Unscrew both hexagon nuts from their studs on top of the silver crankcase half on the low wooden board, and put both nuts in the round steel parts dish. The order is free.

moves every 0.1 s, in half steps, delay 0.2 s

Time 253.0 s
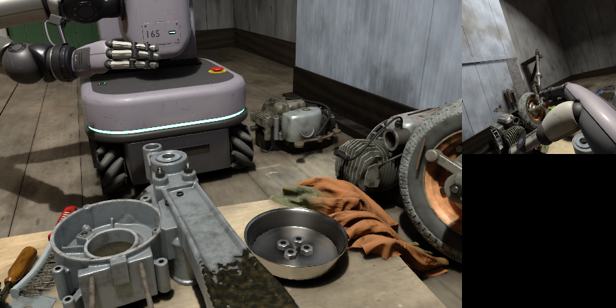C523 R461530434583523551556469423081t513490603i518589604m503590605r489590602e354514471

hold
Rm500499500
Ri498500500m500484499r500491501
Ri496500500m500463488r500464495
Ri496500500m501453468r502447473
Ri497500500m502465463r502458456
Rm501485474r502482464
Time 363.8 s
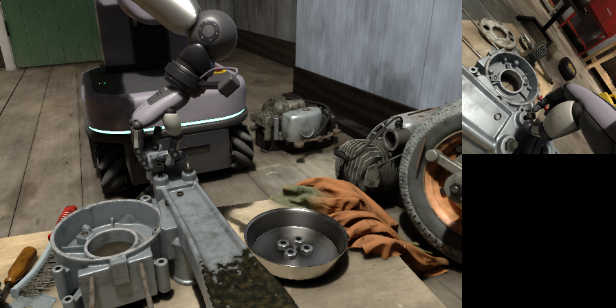C523 R472562390500600500404500473006t513526604i513552606m505537562r492534555e439479427

R500498503500454500500t501505498i501493497m500500499r500500499
R499498501499408501500t500506498i501492497m500500497r500500497
R499498501499372501500t500507498i501492498
R499496501500356500500m500500497
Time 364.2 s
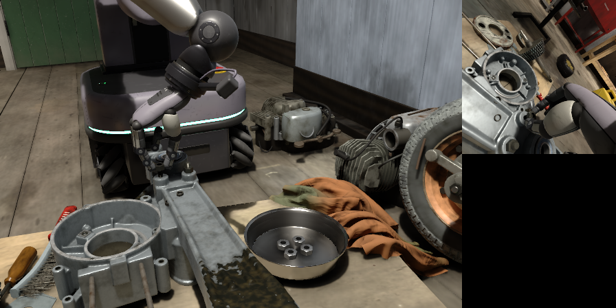C523 R472562390500600500406500466003t513527604i513550605m505537561r492534555e438476427

R499496501500352500500m500500497r500500498
R499498501501350501500r500500498
R499498501500350500500m500500497r500500498
R499498501500350500500
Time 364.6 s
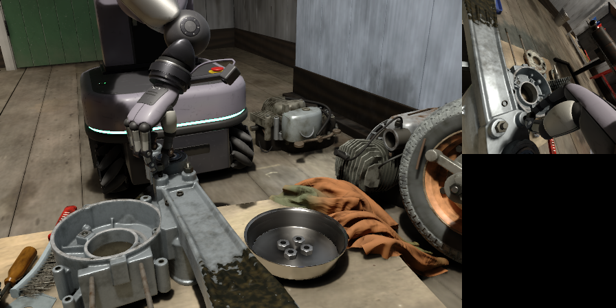C523 R472562390500600499456500410003t513527604i513549606m505537558r492534551e427467427

R499498501500350500500m500500498r500501498e414482506
R500498500500350500500
R499498499499350501500
R500498497499350501500
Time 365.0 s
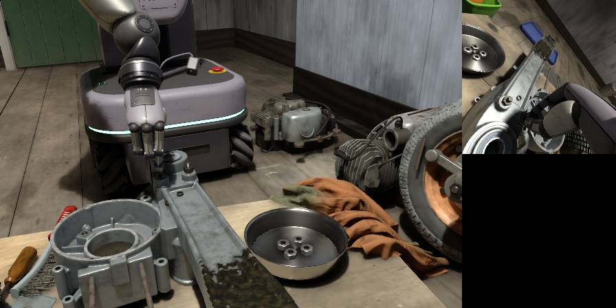C523 R472562390500600500536500407003t513528604i513550606m505537555r492534549e414463428

R500498497500350500500
R500498497500350500500
R500498497500350500500e545548483
R500498500500356500500
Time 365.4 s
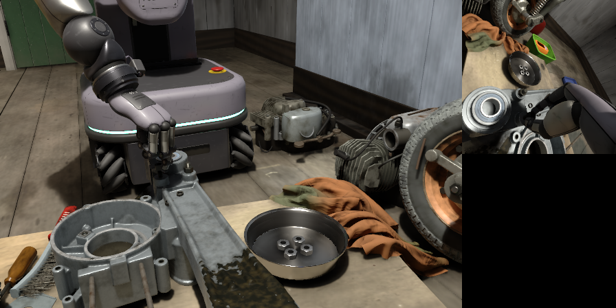C523 R473562390500600499593500464003t513527604i513549606m505537555r492535549e413464427

R500498500500386500500
R499498501500432500500t499505499i501494498
R499498501500506500500t500501500i501497500
R499498501500574500500t500498500i500500499
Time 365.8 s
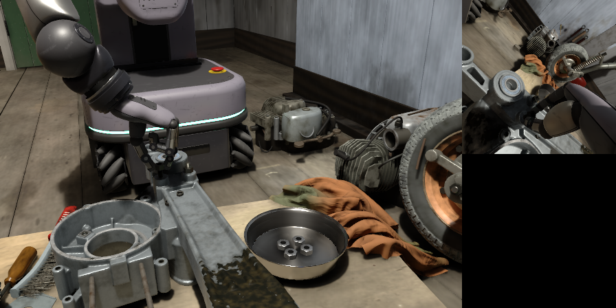C523 R473562390501600500593500536003t514528604i513550606m505537555r492535549e421471425

R499498501500624500500t500497500i500501499
R501498501500646500500t500496500i499502499
R500496500500652500500t500496500i499502500
R499496501501652499500
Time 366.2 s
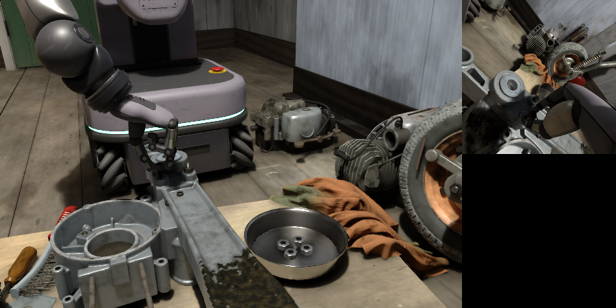C523 R473562390500600499600500502006t513526604i513552606m505537555r492535549e415465427

R497498503500652500500t501500500i500503500m500500502r500500501e489494503
R497498503500652500500t500501500i500502500r500499504
R497498503501652501500i500501500m500498504r500499505
R497498503499652501500m500498504r500499505
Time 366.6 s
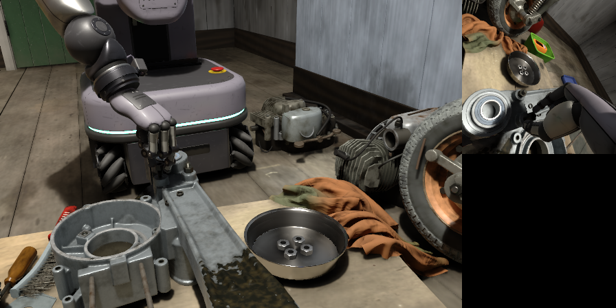C523 R473562390501600500569499427010t514524604i513555606m505537556r492535549e412462428

R497498503499652501500t499500500
R499498501499652501500m500500502e588536495
R500498500499650501500
R500500503501650501500m500501501
